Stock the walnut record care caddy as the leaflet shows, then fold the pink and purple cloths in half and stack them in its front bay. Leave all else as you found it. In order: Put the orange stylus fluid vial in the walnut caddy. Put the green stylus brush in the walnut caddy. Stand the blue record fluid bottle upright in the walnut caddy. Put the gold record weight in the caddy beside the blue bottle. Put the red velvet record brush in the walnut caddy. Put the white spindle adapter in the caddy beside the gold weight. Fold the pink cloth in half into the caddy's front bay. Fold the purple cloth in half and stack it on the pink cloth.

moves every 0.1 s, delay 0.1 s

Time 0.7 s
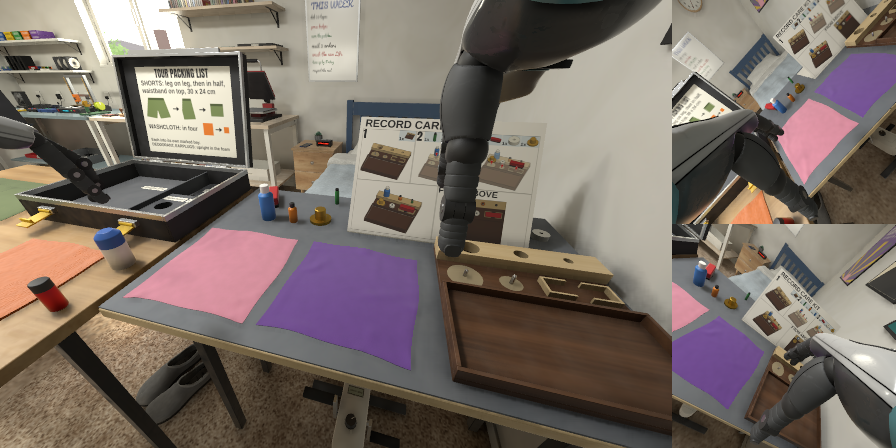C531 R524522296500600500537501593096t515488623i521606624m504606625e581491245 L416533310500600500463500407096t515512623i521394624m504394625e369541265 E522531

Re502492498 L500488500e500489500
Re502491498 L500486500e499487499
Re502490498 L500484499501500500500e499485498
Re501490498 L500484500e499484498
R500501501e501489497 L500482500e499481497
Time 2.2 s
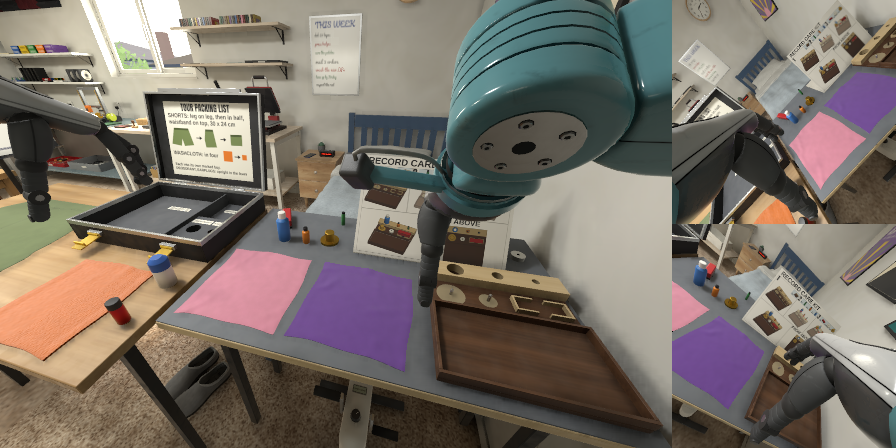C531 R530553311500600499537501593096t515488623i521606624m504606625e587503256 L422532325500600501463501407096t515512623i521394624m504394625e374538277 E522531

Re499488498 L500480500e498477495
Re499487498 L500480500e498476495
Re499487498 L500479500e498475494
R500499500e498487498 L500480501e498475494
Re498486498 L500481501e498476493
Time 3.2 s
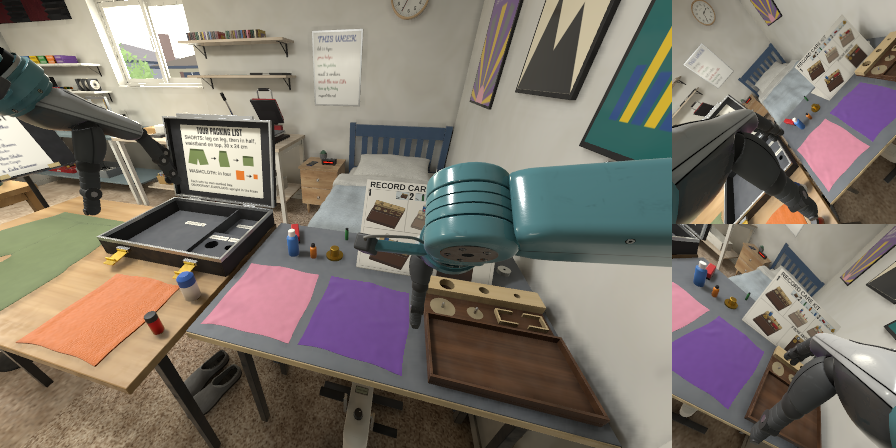C531 R534575321500600499537501593096t515488623i521606624m504606625e589513264 L426536335500600500463500407096t515512623i521394624m504394625e376538282 E522531

Re499494499 L499490500e499488497
R500499500 L500492500e500490498
L500494500e500492499
L500496500e501496500
L500498501e501497500
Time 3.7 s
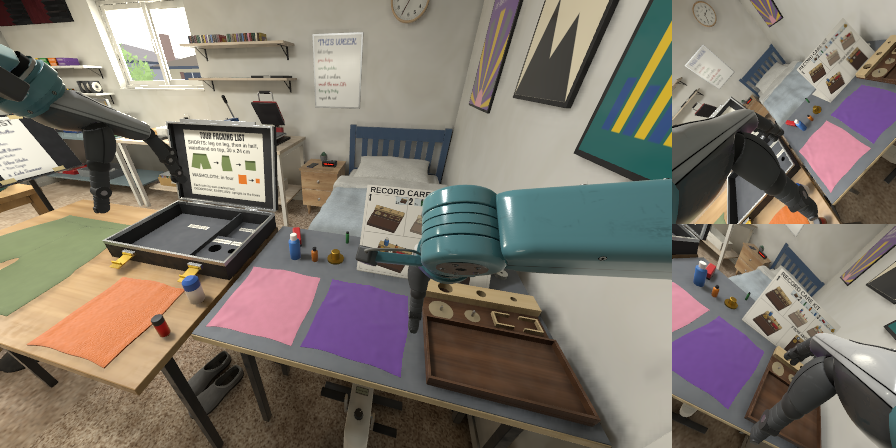C531 R535580322500600499537501593096t515488623i521606624m504606625e589516266 L427536337500600500463500407096t515512623i521394624m504394625e376538282 E522531

Le501497499
hold
hold
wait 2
R498500499500499500500
R495503498500497500500e501508503
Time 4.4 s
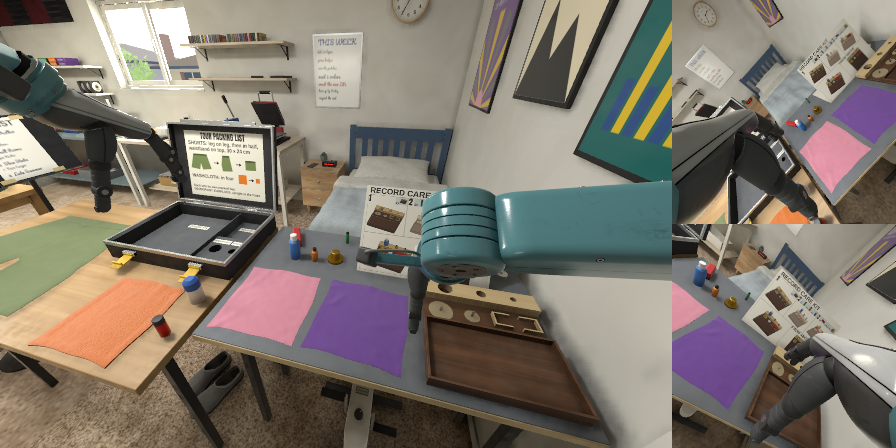C531 R535580323500600499537501593096t515488623i521606624m504606625e589516265 L427536337500600500463500407096t515512623i521394624m504394625e376537282 E522531

R492506498500494500500e502514505
R490508497500492500500e504520506
R487509496500490500500e502527508
R485511496500489500500e502534509
R484511496501489500500e502537508
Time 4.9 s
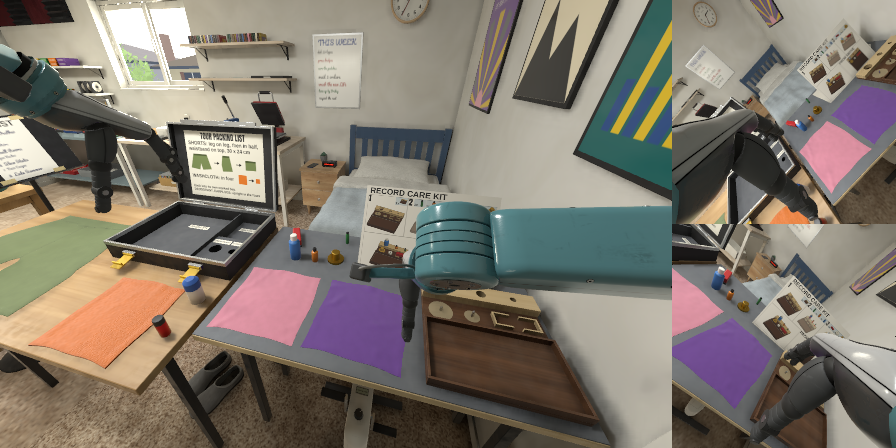C531 R530583321500600499524501597096t515488623i521606624m504606625e591528269 L427536337500600500463500407096t515512623i521394624m504394625e376537282 E522531

R484509496502489501500e503543506
R486509496503490502500e502548504
R490508498504492502500e503551500
R495507499505494502500e500554497
R500507499505497503500e500556492
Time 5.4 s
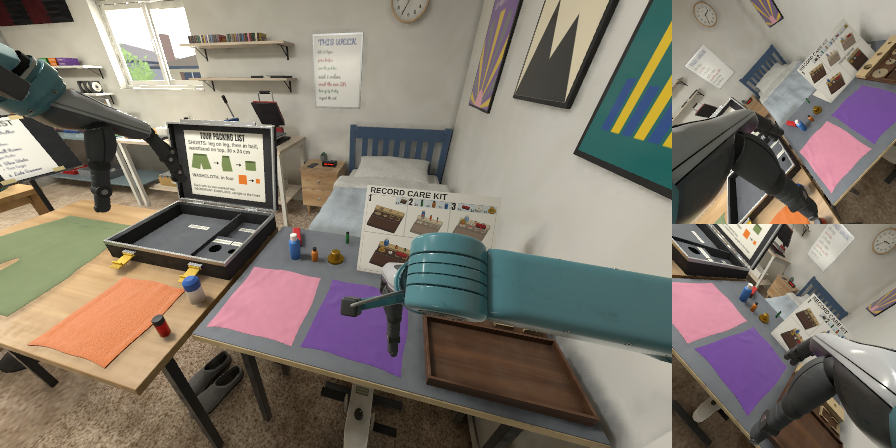C531 R523588320498600503508497600096t515488623i521606624m504606625e592547271 L427536337500600500463500407096t515512623i521394624m504394625e376537282 E522531

R507508499504500503500e498556488
R514509499503503502500e496554484
R520512499502505501500e494552481
R525515498501507500500e493549478
R529517495499509500500e492545475
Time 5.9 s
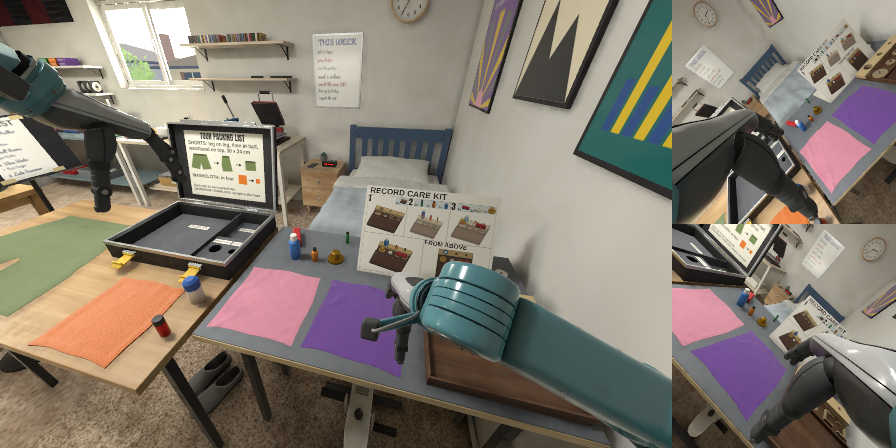C531 R529593319494599510510491599096t515488623i521606624m504606625e590581261 L427536337500600500463501407096t515512623i521394624m504394625e376537282 E522531

R532519492498510499500e492540474
R532521490497511498500e492535474
R531522488496510498500e492530475
R528520487495509498500e492525477
R525518487495509498500e493520480
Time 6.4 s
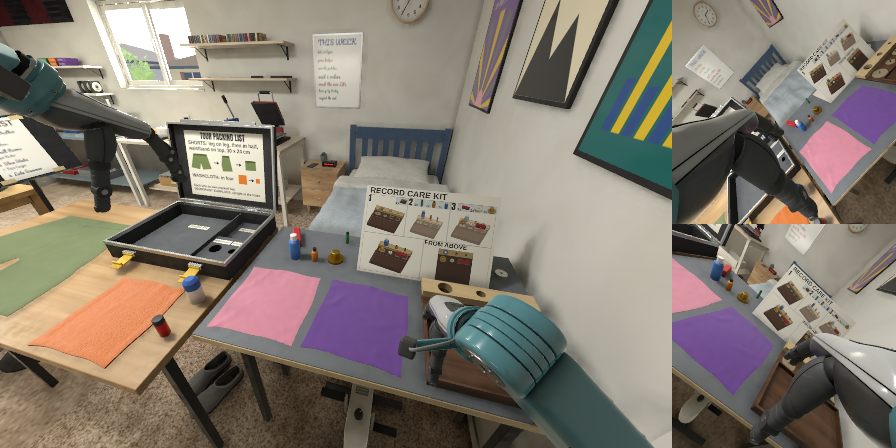C531 R544603315496600507526495596096t515488623i521606624m504606625e586597250 L427536337500600500463501407096t515512623i521394624m504394625e376537282 E522531

R520514488496507498500e494515484
R514511491497505498500e496510488
R509507494498503498500e497505493
hold
hold
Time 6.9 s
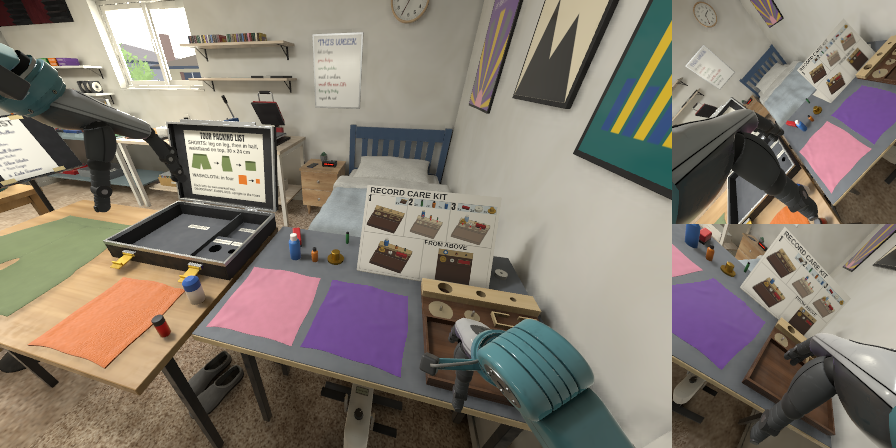C531 R554610309500600500537500593096t515488623i521606624m504606625e584604242 L427536337500600501463501407096t515512623i521394624m504394625e376537282 E522531

L500500500
hold
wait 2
L496504502500499500500
L490511504500497501500
L482521507500495501500
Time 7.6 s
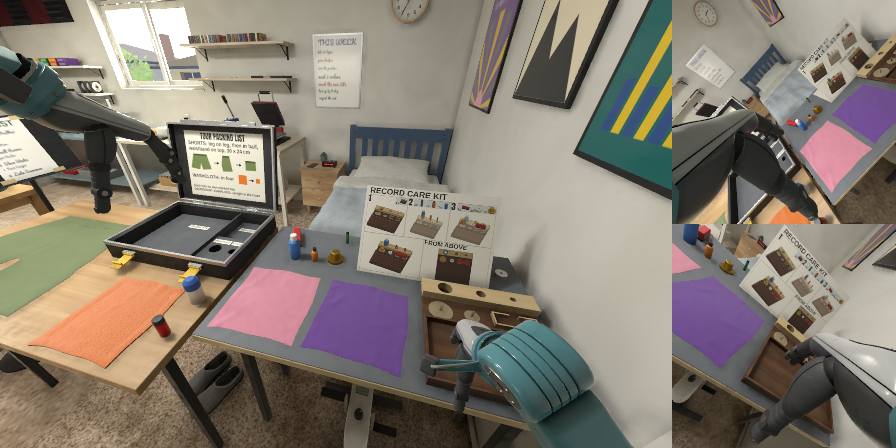C531 R554610309500600500537500593096t515488623i521606624m504606625e584604242 L426537338500600501464500407096t515512623i521394624m504394625e376538282 E522531

L477531509499494501500
Re501500500 L475540510499494501500e495534489
L478549510499495501500e498542490
L485555510499496500500e502549491
L495559509e507549493
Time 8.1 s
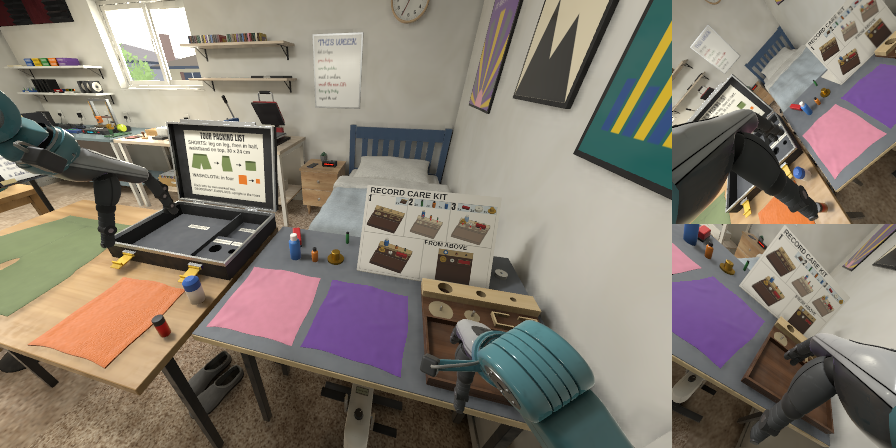C531 R554610309500600500537500593096t515488623i521606624m504606625e584604242 L414557343499600499474498404096t515512623i521394624m504394625e374552277 E522531

L506558508499501500500e512549497
L517554507500504500500e517547500
L525547507501506500500e520543503
L529537505501506499500e521535505
L529528504501506499500e519528505
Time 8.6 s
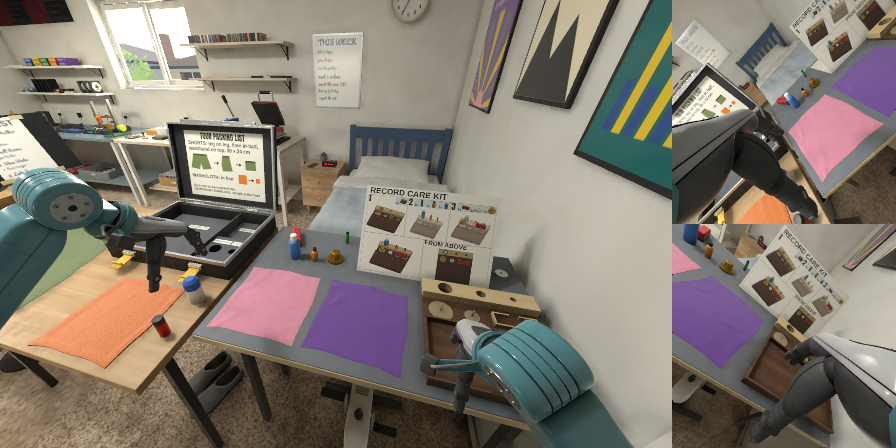C531 R554610309500600500537500593096t515488623i521606624m504606625e584604242 L423587347499600498468498405096t515512623i521394624m504394625e383581276 E522531

L523518503502505499500e515520504
L514510501501503499500e509512502
L506504500
hold
hold
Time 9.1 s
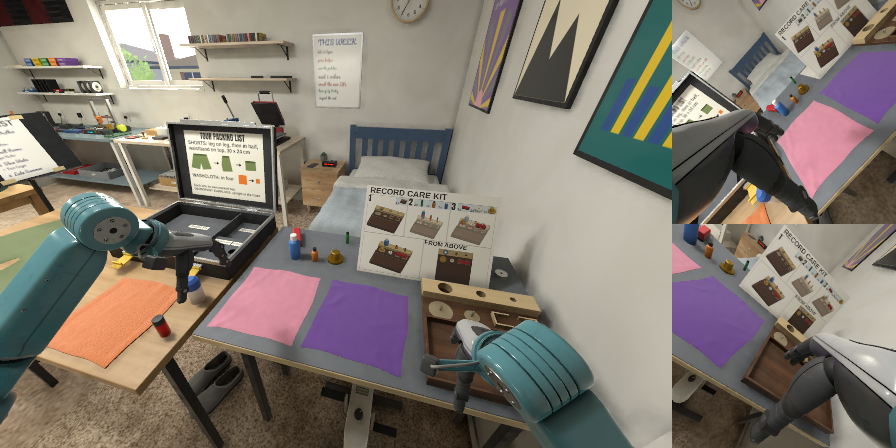C531 R554610309500600500537500593096t515488623i521606624m504606625e584604242 L430592348500600500463500407096t515512623i521394624m504394625e387586278 E522531

hold
B501501497
B505503488
B510507475
B516511462
B520514451
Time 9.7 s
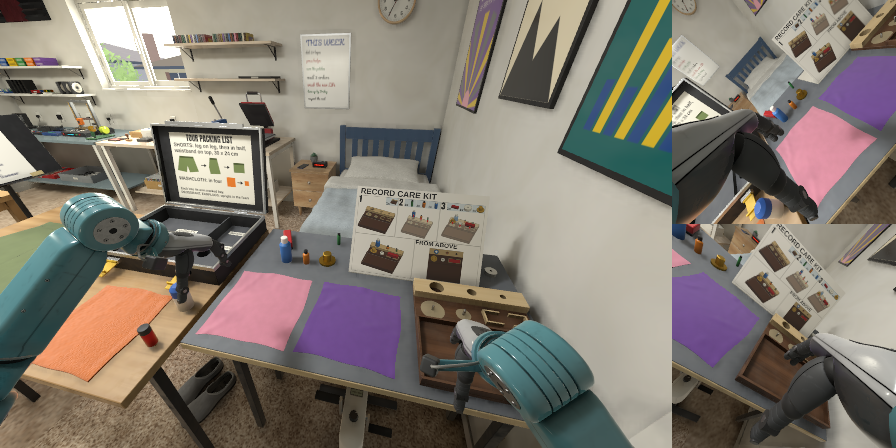C531 R554610309500600500537500593096t515488623i521606624m504606625e584604242 L430592348500600500463500407096t515512623i521394624m504394625e387586275 E522531

B524516442
B527517434
B529518429
B530519427
B531520427
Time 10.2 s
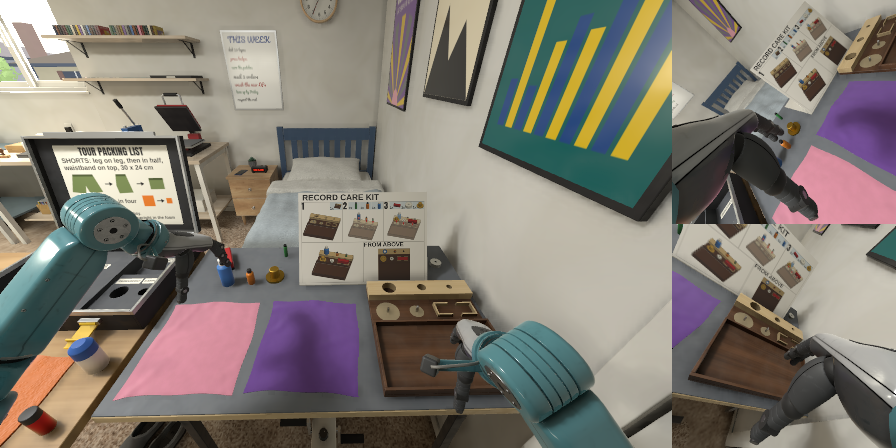C531 R554610309500600500537500593096t515488623i521606624m504606625e584604242 L430592348500600499463500407096t515512623i521394624m504394625e387586278 E522531

B530519429
B527517434
B524515441
L500499499 B520513450
B516511460
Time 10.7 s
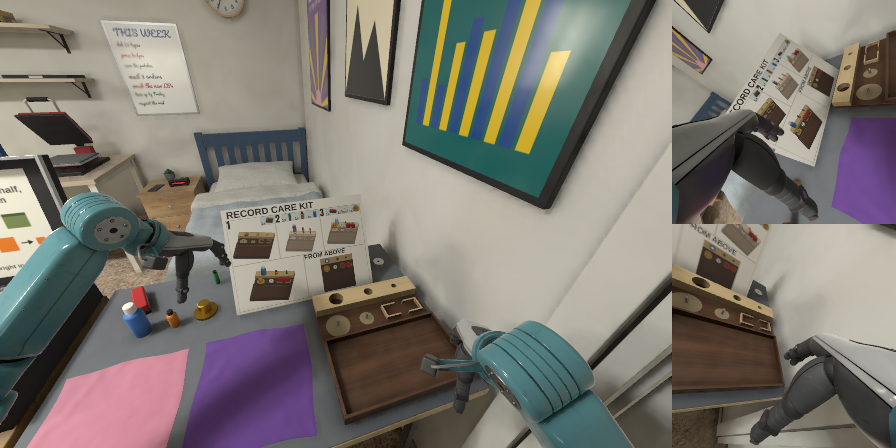C531 R554610309500600500537500593096t515488623i521606624m504606625e584604242 L430592348500600499463499407096t515512623i521394624m504394625e386586274 E522531

B511508472
B506504486
L500499499
hold
hold
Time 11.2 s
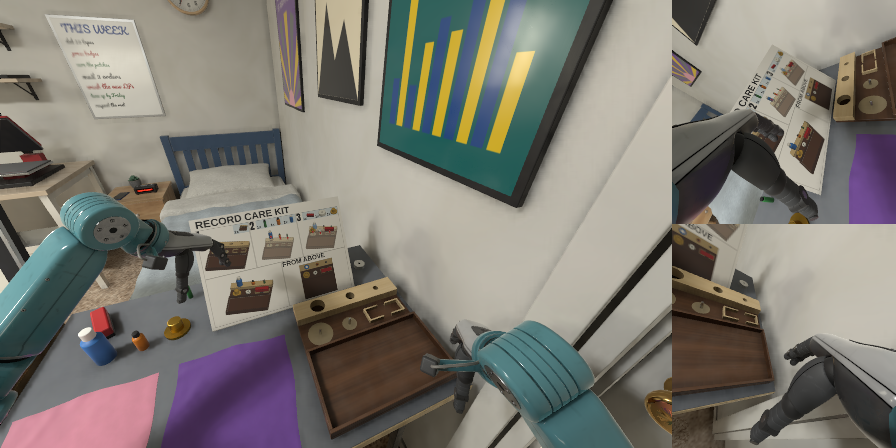C531 R554610309500600500537500593096t515488623i521606624m504606625e584604242 L430592348500600500463500407096t515512623i521394624m504394625e387586278 E522531

hold
hold
E508508
E531530
E556554
E570567
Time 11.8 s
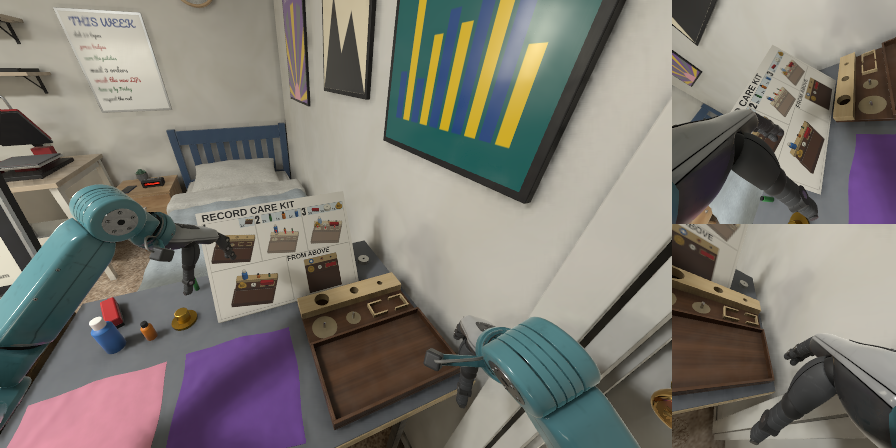C533 R557609307500600500540500591096t515488623i521606624m504606625e584603239 L435591351500600500460500409096t515512623i521394624m504394625e389585283 E524533

E561558
hold
hold
hold
hold
